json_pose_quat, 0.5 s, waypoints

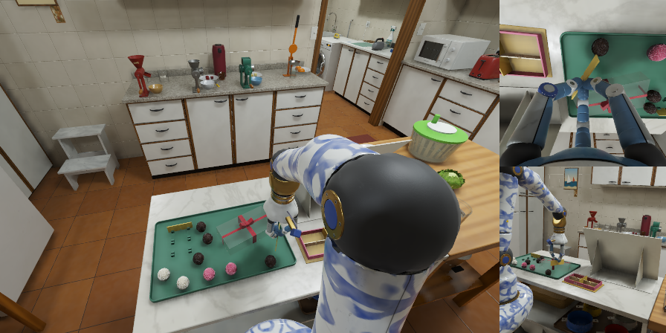R 407 -47 90, 2 0 -100, 46 89 1, 0, tips 0 -9 147, 6 4 146, -5 4 147. Base. Camera 24 131 651, 77 -19 -61, -24 -97 0
{"arm": {"position": [0.407, -0.047, 0.090], "rotation": [0.010, 0.234, 0.972, 0.003], "gripper": 0.000, "thumb": [0.000, -0.009, 0.147], "index": [0.006, 0.004, 0.146], "middle": [-0.005, 0.004, 0.147]}, "base": [0.000, 0.000, 0.000]}

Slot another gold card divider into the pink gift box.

{"arm": {"position": [0.398, -0.152, 0.082], "rotation": [0.012, 0.059, 0.998, -0.001], "thumb": [0.000, 0.003, 0.140], "index": [-0.007, -0.004, 0.137], "middle": [0.008, -0.005, 0.137]}}
